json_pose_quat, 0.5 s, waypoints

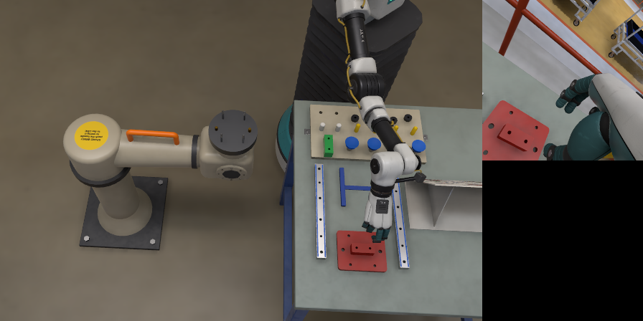R 619 -583 1068, 0 0 -100, 77 -64 0, 50, tips 15 14 125, 24 79 125, 7 80 125, -10 40 66, -21 39 59. Base. Camera 801 -1271 2524, -36 30 -88, 61 79 2
{"arm": {"position": [0.619, -0.583, 1.068], "rotation": [0.000, -0.905, -0.425, 0.003], "gripper": 0.050, "thumb": [0.015, 0.014, 0.125], "index": [0.024, 0.079, 0.125], "middle": [0.007, 0.080, 0.125], "ring": [-0.010, 0.040, 0.066], "little": [-0.021, 0.039, 0.059]}, "base": [0.000, 0.000, 0.000]}

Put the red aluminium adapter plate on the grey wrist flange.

{"arm": {"position": [0.619, -0.583, 0.936], "index": [0.024, 0.080, 0.125], "ring": [-0.010, 0.041, 0.065]}}
